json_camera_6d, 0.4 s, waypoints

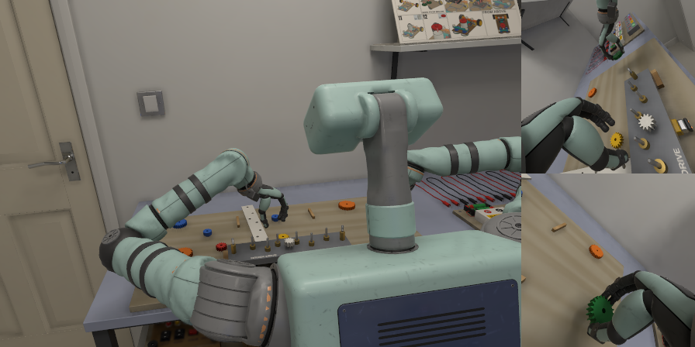R 348 110 962, 6 93 36, 11 -36 93, 36, tips 13 14 104, 20 63 105, 6 63 105. L 35 122 911, 10 93 36, -79 29 -54, 37, tips 12 -15 104, 20 -64 105, 5 -65 105. Base. Camera 1382, -6 -93 -36
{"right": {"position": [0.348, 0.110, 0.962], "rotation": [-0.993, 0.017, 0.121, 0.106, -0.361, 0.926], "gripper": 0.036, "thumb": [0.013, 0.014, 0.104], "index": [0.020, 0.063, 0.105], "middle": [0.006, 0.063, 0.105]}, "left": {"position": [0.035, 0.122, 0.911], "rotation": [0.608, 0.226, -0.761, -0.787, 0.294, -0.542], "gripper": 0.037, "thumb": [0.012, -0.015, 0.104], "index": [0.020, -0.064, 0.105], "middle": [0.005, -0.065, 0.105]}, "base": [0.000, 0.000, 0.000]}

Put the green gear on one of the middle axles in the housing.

{"right": {"position": [0.203, 0.100, 0.930], "rotation": [-0.993, 0.024, 0.114, 0.098, -0.359, 0.928], "gripper": 0.022, "thumb": [0.014, 0.025, 0.103], "index": [0.019, 0.058, 0.104], "middle": [0.006, 0.058, 0.104]}, "left": {"position": [-0.095, 0.157, 0.963], "rotation": [0.669, 0.228, -0.707, -0.740, 0.285, -0.609], "gripper": 0.037, "thumb": [0.012, -0.014, 0.104], "index": [0.020, -0.064, 0.105], "middle": [0.005, -0.065, 0.105]}, "base": [0.000, 0.000, 0.000]}
